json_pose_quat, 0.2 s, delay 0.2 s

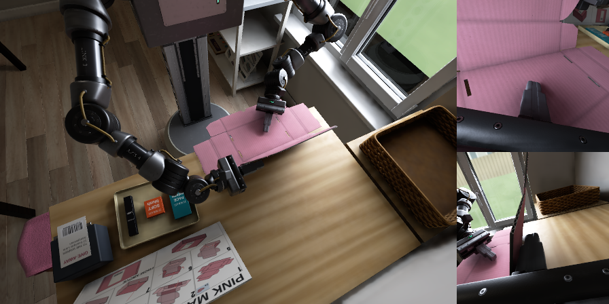R 624 4 128, 3 100 -6, 100 -3 0, 0. L 463 145 17, 74 -54 -40, -59 -81 0, 0. Base. Camera 796 -209 720, -38 22 -90, 42 91 4
{"right": {"position": [0.624, 0.004, 0.128], "rotation": [0.478, -0.523, -0.506, -0.492], "gripper": 0.000}, "left": {"position": [0.463, 0.145, 0.017], "rotation": [0.171, 0.796, -0.261, 0.519], "gripper": 0.000}, "base": [0.000, 0.000, 0.000]}

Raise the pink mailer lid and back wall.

{"right": {"position": [0.541, 0.004, 0.150], "rotation": [0.455, -0.541, -0.543, -0.453]}, "left": {"position": [0.462, 0.146, 0.009], "rotation": [0.166, 0.801, -0.264, 0.510]}}
